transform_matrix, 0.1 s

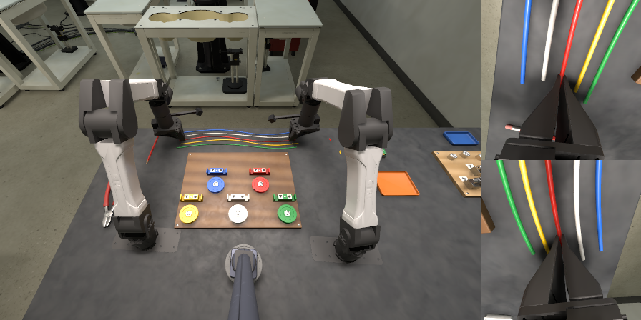R 487 -176 12, 2 -4 -100, 98 20 1, 3. L 467 275 12, -1 -1 -100, -97 -24 1, 3. Camera -87 4 636, 59 3 -81, 6 -100 0
right matrix: -0.195 0.981 0.018 0.487 0.980 0.196 -0.036 -0.176 -0.039 0.011 -0.999 0.012; gripper: 0.003
left matrix: 0.242 -0.970 -0.012 0.467 -0.970 -0.242 -0.009 0.275 0.006 0.014 -1.000 0.012; gripper: 0.003

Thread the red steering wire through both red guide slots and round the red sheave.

right matrix: -0.250 0.968 0.018 0.484 0.967 0.251 -0.050 -0.175 -0.053 0.005 -0.999 0.021; gripper: 0.000
left matrix: 0.174 -0.984 -0.032 0.459 -0.985 -0.174 0.006 0.274 -0.011 0.031 -0.999 0.020; gripper: 0.000
